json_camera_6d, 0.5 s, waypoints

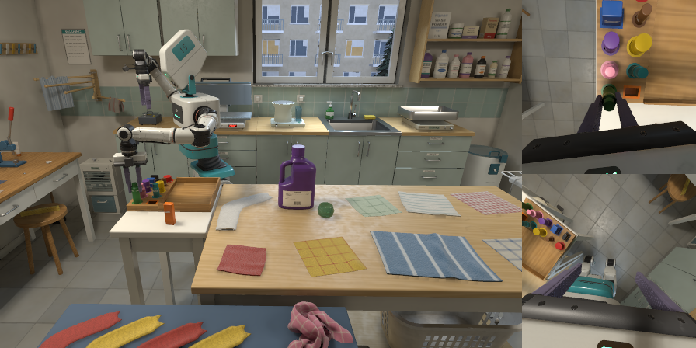R -642 -387 1773, 0 93 37, -49 -32 81, 128. L -561 68 1415, 0 93 37, 99 -6 16, 31. Base. Camera 681, 0 -93 -37
{"right": {"position": [-0.642, -0.387, 1.773], "rotation": [-0.870, 0.181, -0.459, -0.494, -0.321, 0.808], "gripper": 0.128}, "left": {"position": [-0.561, 0.068, 1.415], "rotation": [-0.166, -0.362, 0.917, 0.986, -0.059, 0.156], "gripper": 0.031}, "base": [0.000, 0.000, 0.000]}

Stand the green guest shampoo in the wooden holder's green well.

{"right": {"position": [-0.642, -0.387, 1.773], "rotation": [-0.870, 0.181, -0.459, -0.494, -0.321, 0.808], "gripper": 0.128}, "left": {"position": [-0.561, 0.080, 1.420], "rotation": [-0.166, -0.362, 0.917, 0.986, -0.058, 0.156], "gripper": 0.027}, "base": [0.000, 0.000, 0.000]}
